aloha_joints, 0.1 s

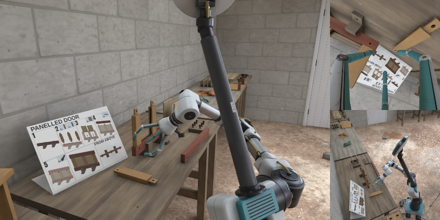R joints 127 27 -60 106 -106 85 133, 685 95 962, 60 44 -67, -58 82 2, 83, tips 0 -48 200, 41 24 200, -42 24 200. Torso joints 55. Base. Camera -296 533 1439, 84 -47 -28, -49 -87 0
[2.208, 0.475, -1.049, 1.843, -1.847, 1.479, 2.320, 0.48, 0.000, -0.048, 0.200, 0.041, 0.024, 0.200, -0.042, 0.024, 0.200, 0.055, 0.000, 0.000, 0.000]

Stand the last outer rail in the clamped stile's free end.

[2.262, 0.351, -1.092, 1.671, -1.734, 1.617, 2.289, 0.48, 0.000, -0.048, 0.200, 0.042, 0.024, 0.200, -0.042, 0.024, 0.200, 0.055, 0.000, 0.000, 0.000]
